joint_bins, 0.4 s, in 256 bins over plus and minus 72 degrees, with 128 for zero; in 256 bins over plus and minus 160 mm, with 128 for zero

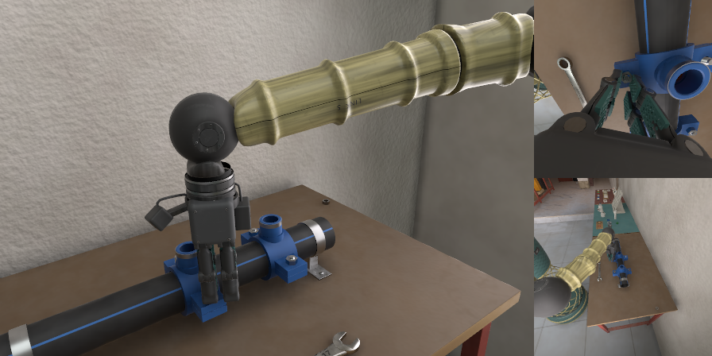R joints 98 29 77 103 95 80 8, 714 1 95, 0 0 -100, 90 -43 0, 16. Torso joints 600. Camera 250 182 453, 80 -46 -37, -51 -86 -4

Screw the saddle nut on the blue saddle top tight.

130 126 126 129 130 127 206 21 129
